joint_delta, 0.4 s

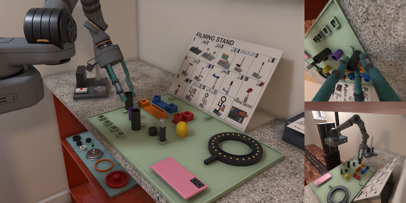R joints 29 -78 53 104 -49 55 49, 482 62 940, 13 -49 -86, -22 84 -50, 39. Torso joints 872. Camera -2 -810 1386, 52 74 -43, 82 -57 -1

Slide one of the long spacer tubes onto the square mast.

R499500496502501502498492
